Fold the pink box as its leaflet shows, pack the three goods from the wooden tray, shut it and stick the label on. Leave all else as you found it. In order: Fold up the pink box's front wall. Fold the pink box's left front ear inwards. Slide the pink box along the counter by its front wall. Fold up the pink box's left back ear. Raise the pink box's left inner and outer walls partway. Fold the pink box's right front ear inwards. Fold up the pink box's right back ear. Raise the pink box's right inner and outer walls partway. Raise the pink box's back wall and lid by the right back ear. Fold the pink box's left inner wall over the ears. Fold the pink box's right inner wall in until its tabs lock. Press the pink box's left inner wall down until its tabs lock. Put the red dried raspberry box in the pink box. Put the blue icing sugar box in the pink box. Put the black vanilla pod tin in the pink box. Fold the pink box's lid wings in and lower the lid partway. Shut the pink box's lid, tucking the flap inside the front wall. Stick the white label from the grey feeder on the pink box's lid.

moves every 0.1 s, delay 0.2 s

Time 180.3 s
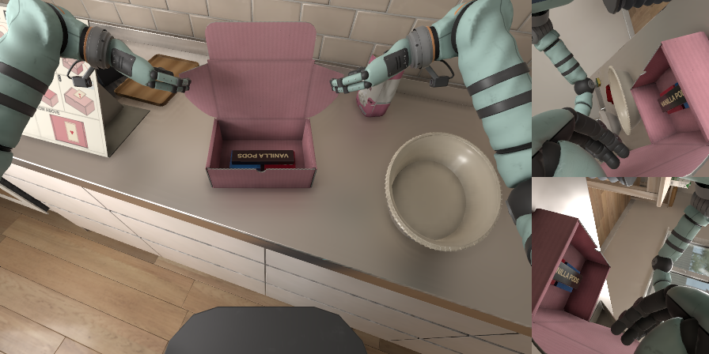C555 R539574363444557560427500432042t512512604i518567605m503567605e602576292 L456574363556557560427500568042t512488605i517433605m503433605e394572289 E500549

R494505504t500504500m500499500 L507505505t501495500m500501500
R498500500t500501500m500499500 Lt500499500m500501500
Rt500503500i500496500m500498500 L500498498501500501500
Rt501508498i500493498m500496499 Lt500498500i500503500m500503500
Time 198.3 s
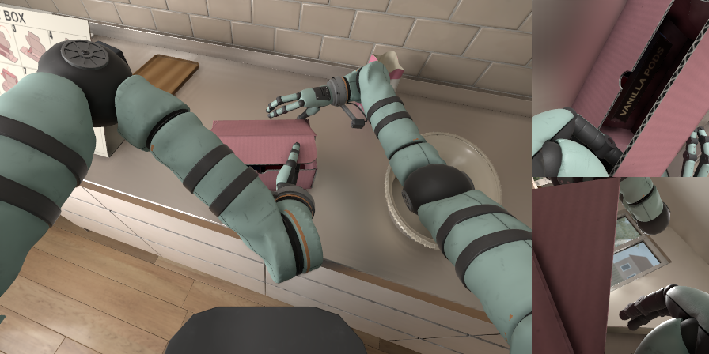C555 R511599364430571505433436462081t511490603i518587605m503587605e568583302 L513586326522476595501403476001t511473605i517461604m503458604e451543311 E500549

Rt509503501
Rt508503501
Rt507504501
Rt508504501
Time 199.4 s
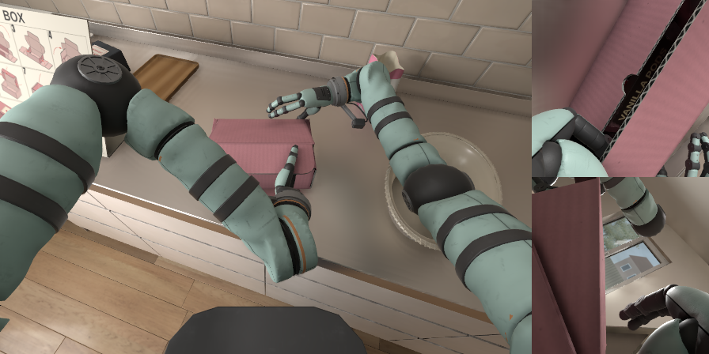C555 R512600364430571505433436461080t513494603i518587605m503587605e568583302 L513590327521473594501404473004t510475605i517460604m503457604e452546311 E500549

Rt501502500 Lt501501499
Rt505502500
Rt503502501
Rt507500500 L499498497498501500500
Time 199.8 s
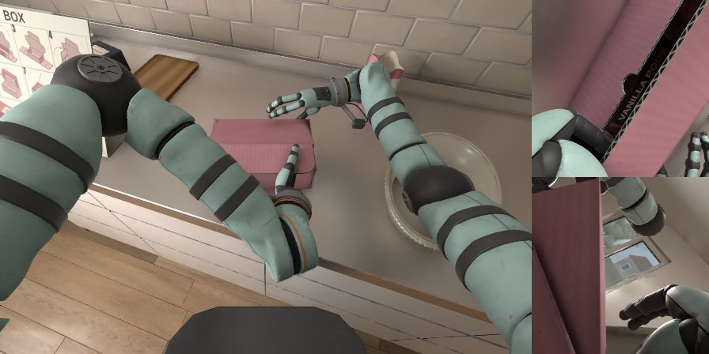C555 R512600364430571505433436462080t512495603i518587605m503587605e568584302 L513590327521473594501404473011t510478605i517457604m503453604e452545311 E500549

Rt506500500 L499497490493502500500
L499496485490502500500
L499496482489502500500t499499500
L499496482489503500500
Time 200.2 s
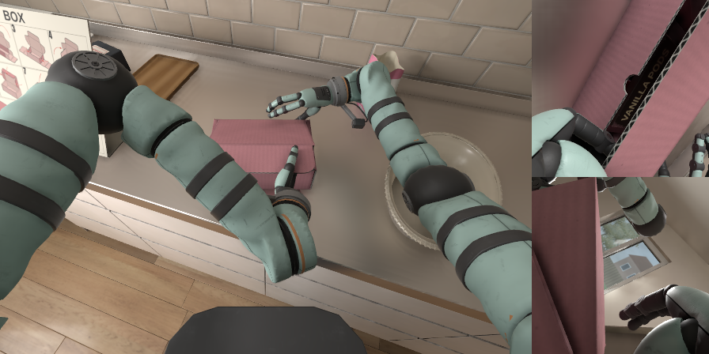C555 R512599364430571506433436462080t514495603i518587605m503587605e568584301 L513590326523478595500403478011t511478604i517457604m503453604e451544311 E500549

L499495483489503500500t499498500
Rt500501500 L499496486492502500500
Rt499500500
Rt498499501 L499499498499500500500t500498500
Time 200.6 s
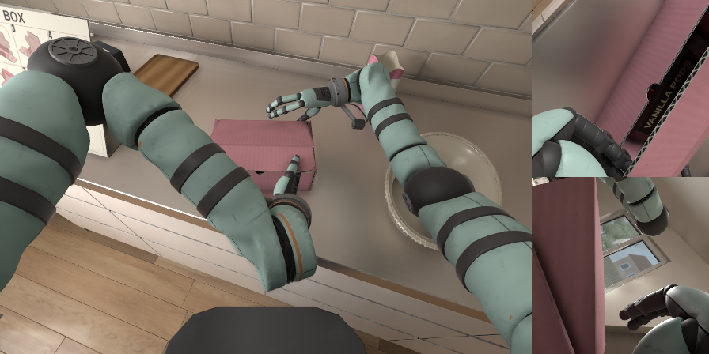C555 R512600364430571506433436462080t517495603i518587605m503587605e569584301 L513589318527495596500400495011t510479604i517456604m503453604e449541311 E500549

Rt497496501 Lt502498500i500499501m500500501
Li500501501m500502501
Rt498498500 Lt502498500m500502501
Rt499499500 Li500503501m500503501
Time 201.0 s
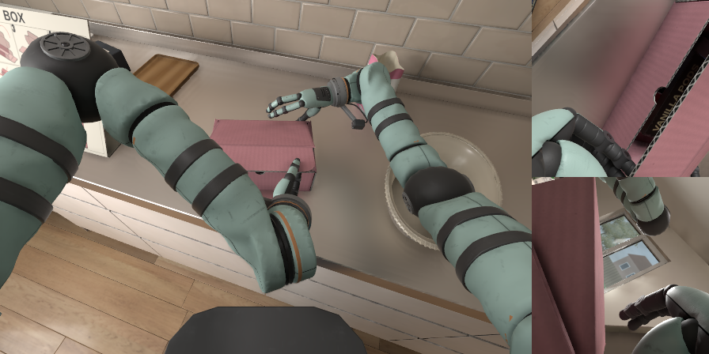C555 R512600364429571506433436462081t515494604i518587605m503587605e569584301 L513589317528498596500400498012t510479604i517456604m503453604e448540311 E500549

Lm500504501
Lt502493499i500502499m500500499
Lt502483495i499507496m501502497
Lt504473490i499513493m501505496
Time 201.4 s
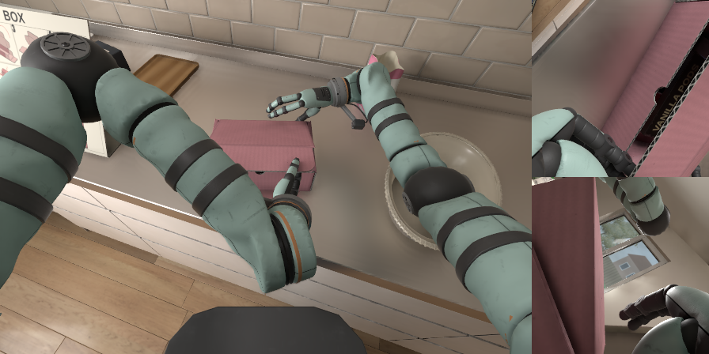C555 R512600364429571506433436462081t513491604i518587605m503587605e569584301 L513589317528498596500400498009t511479605i517458605m503456605e448540311 E500549

Lt504470486i499515491m501507496
Lt504474488i499516491
Lt504474488i499518490m500505498
Li498519490
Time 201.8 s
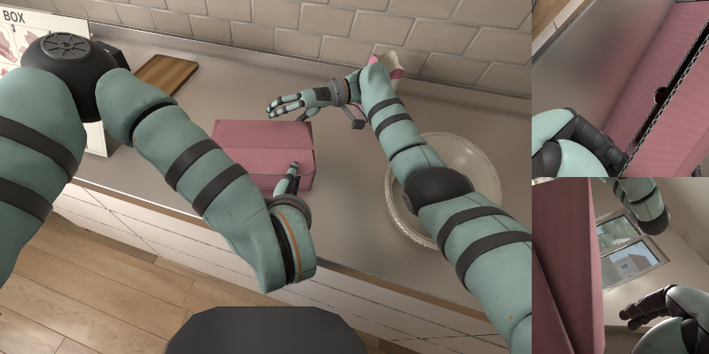C555 R512600364429571506433436462081t513491604i518587605m503587605e569584301 L513589317528498596500400498000t512470603i517460604m504459602e448540311 E500549

hold
Li498519489
hold
hold
hold
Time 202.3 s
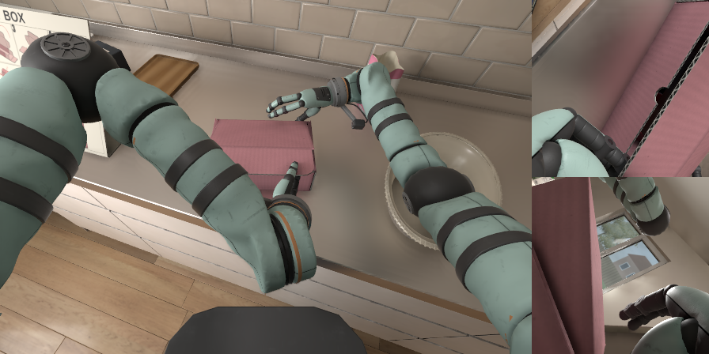C555 R512600364429571506433436462081t513491604i518587605m503587605e569584301 L513589317528498596500400498000t513471603i517461604m504460603e448540311 E500549

hold
hold
L499499499
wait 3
L499504502504500500500
L499509504508500500500
L499509505509500500500
L500507506509500500500
Rt504502501 L500504508508500500500
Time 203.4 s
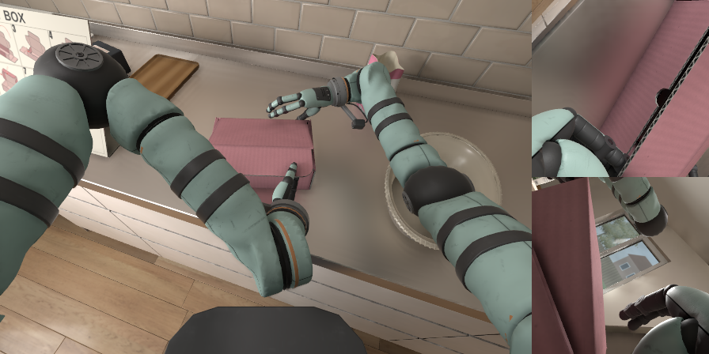C555 R512599364429571506433436462081t510490603i518587605m503587605e569584302 L513591318528491596500400491000t513471603i517461604m504460602e449543311 E500549

Rt506504502 L500501510507500500500
Rt509505503 L500498512506500500500
Rt512507503 L501494514505500500500
Rt514508504 L501492516504500500500
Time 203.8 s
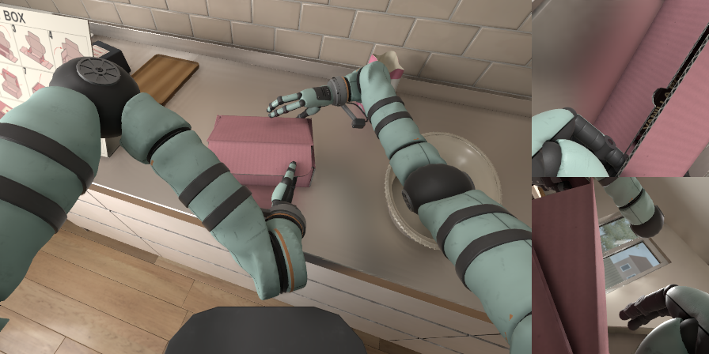C555 R512599364429571505433436461081t505487601i518587605m503587605e568583302 L513593321528480594500402479000t512471603i517462604m504461602e451546311 E500549

Rt515508504 L500492515503500500500
Rt514508503 L500493514502500500500m500506496
Rt513508503 L500494513502500500500
Rt513509503 L500496508
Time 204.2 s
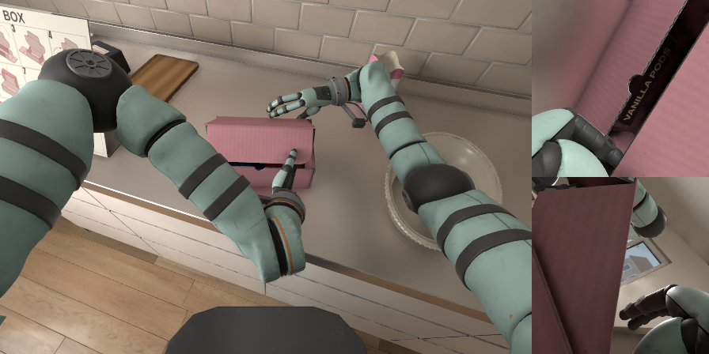C555 R512599364430571505433436461081t509489603i518587605m503587605e568583302 L513590327528474592499404473000t512471603i517461604m504459603e450544311 E500549

Rt513509503
Rt513509503
Rt513509503
hold
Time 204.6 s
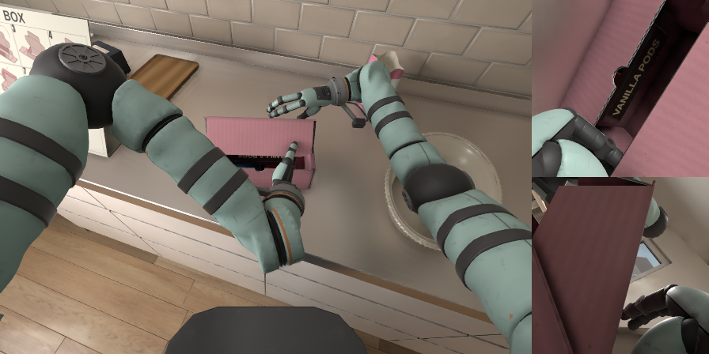C555 R512599364430571505433436461081t511490603i518587605m503587605e568583302 L513589329528472592499404471000t511471603i517462604m505459603e449543311 E500549

Rt513509502 Lt504479492i498513493m499506497
R498499497500505499500 L499503497494500500500t501492498i499505498m499502499
R497499496501508498500 L499507494490501501500t500501500i500499500m500499500
Rt509506501 L500509494490501501500i500499500m501498500
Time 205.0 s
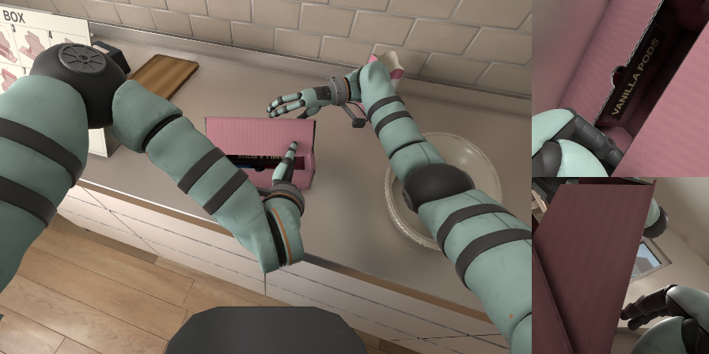C555 R512599364430571506433437461081t514493604i518587605m503587605e568583302 L513589329528472592499404472000t511472604i518461604m505459603e449543311 E500549

R499499496500502499500 L500508496490500501500t501496499i500501499m500499500
Rt504502501 L500506498489500501500t501495499i500501500m500499500
R499499498500500499500t503501500 L500504499488500501500t501498499i500498500m501497500
R499499497501499498500t501500500 L500505500486500501500t502501499i500486500m501489500
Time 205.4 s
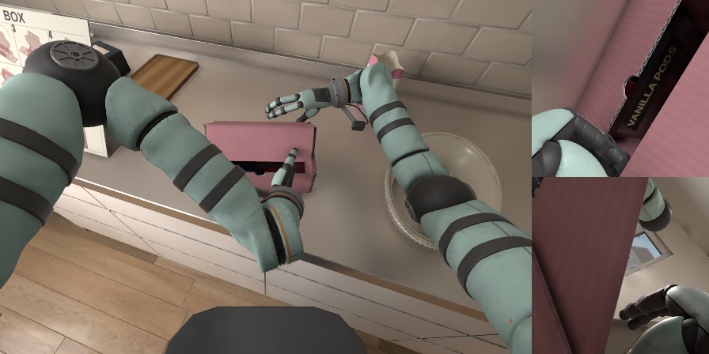C555 R511600363432572510430439464079t519496605i518587605m503587605e570587299 L513593327530486595499401486008t510479604i518459604m505457604e447542311 E500549

R500500497502498498500t501500500 L500507500484500501500t502495499i500488499m500491500
R500500498501498498500t499500500 L500506500483500500500t503498499i500484499m498487500
R499500498501498497500 L500507501482500501500t503496499i500493500m499486502
R499500498502497497500t499499499 L500509501481500501500t504502500i500487502m499479503
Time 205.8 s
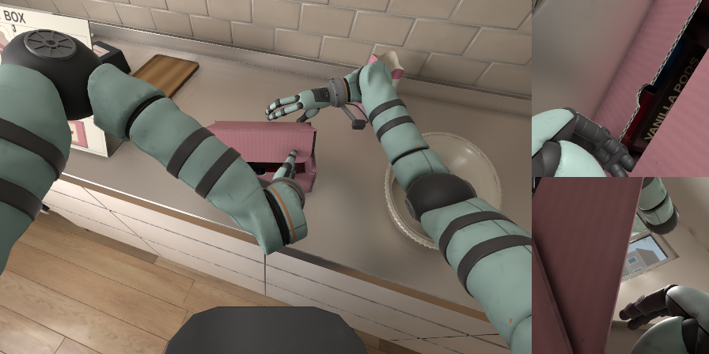C555 R511600363433574510429441461081t517494605i518587605m503587605e570586300 L513597327530506595500400506019t511483604i518449604m505453602e444539311 E500549

R500501499502497497500 L500509501479500501500t504504500i500483502m497478502
R500501499502497496500t501500500 L499508502477500501500t504505500i500480502m497479502
R500501499503497495500t500499500 L499508501477500501500i501476503m497477503
R500501499503496495500 L500509499482500501500t504502500i501472504m497473505
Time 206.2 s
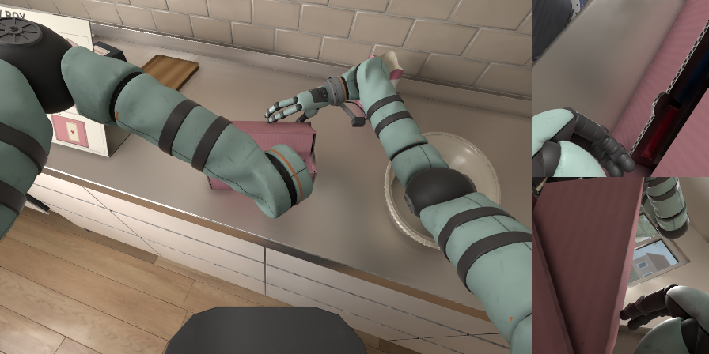C555 R511601363436576509429446456081t514494604i517587605m503587605e570584302 L513599327529533590502406535024t512486604i517451602m504448600e439537312 E500549

R499501498503496494500 L500508499488500500500i501467505m500497502
R498502498504497494500t499499500i502498501 L499508497490500500500t502498501i501470506m502502501
R499503497504497494500t499501501i503495502m500498500 L499507495490500500500t500498501i501477506m502510500
R498503497504497494500t499501500i503494502 L499506495491500499500t500496501i501480507m501500500
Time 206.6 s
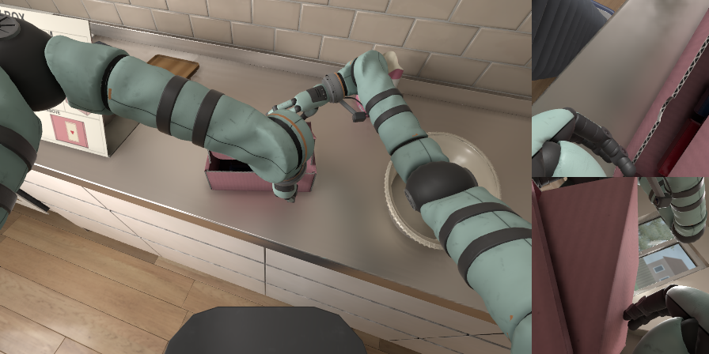C555 R511601362442581509427453450081t514493604i515589604m503587605e569582303 L513601326529553579503417555032t513486603i517457599m502426605e436536311 E500549

R498503498504497494500i504493503 L499504496494500499500t500494500i500482507m501501500
Ri504492503 L499503497497500500500t500495499i500481507m500501500
Ri505490503 Lt499500500i501479507
Ri505490503 Lt500505501
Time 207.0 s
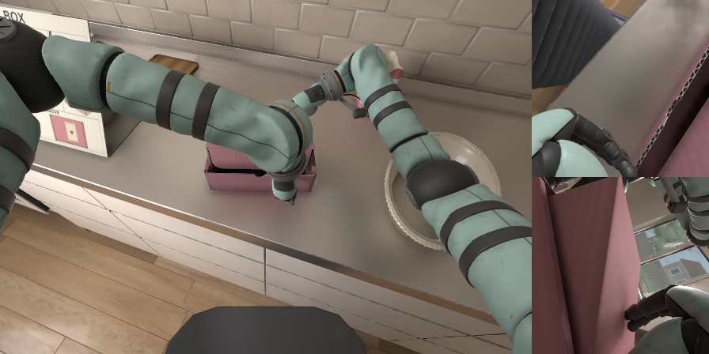C555 R511602362447584511426460445081t513493604i514590604m503586605e569581303 L513602324529561574503422563018t513476603i517461598m503429605e435536311 E500549

Ri505491503 L500499500t500512502i501489502m500506500
Ri505490503 L500496499t500504502i500501501m500503500
Ri506490503 L496487494t500500502m500505500
Ri506489503 L491476489500499500500t500499501m500505500
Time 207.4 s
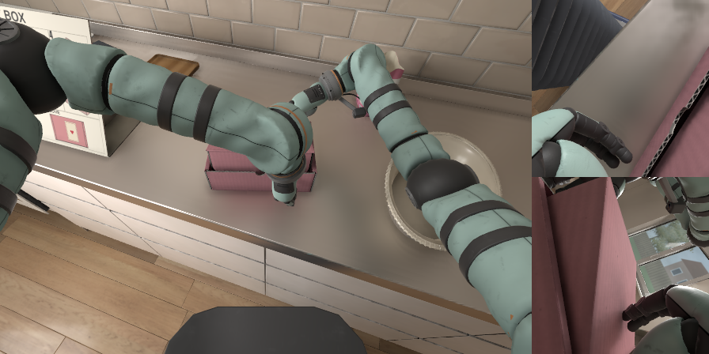C555 R511602362447584511426461445081t513493604i516588604m503586605e569581303 L513603323529562573503423564027t513476603i518439605m503434605e435537311 E500549

Ri505489502 L485469492t500499501i500505500m500505500
Ri504489502 L480466499t500496500i500505500m500505500
L480470506500499500500i500505500m500505500
Ri503490502 L484477512t500495500i500506500m500505500
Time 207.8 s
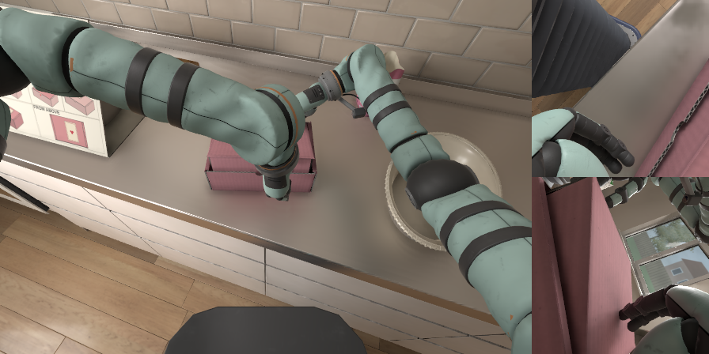C555 R511602361447584511426461445080t513493604i519586605m503586605e569581303 L508593320528562573502423564020t513475605i518445605m503440605e431530309 E500549

L492489520t500496500i500506500m500505500
Ri502490502 L498500525t500496500i500506500m500505500
L501508520t500495500i500506500m500505500
L501514511500500500500i500506500m500505500
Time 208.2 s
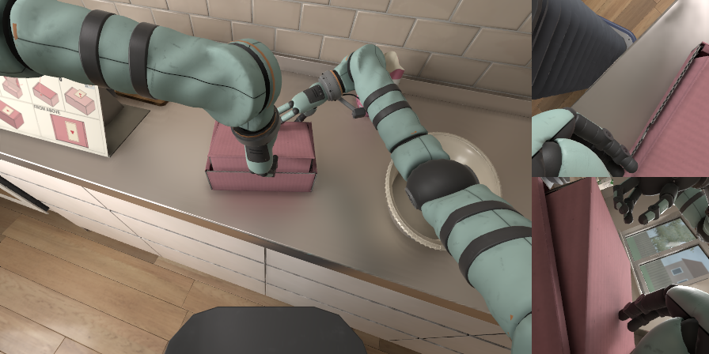C555 R511602362447584511426461445080t513493604i519586605m503586605e569581303 L502585328528562574502423564009t513470605i518451606m503445605e423525306 E500549

L501517503t500495500m500505500
L500519498m500505500
Ri500493502 L500520496m500505500
Ri500496501 L500519496m500505500
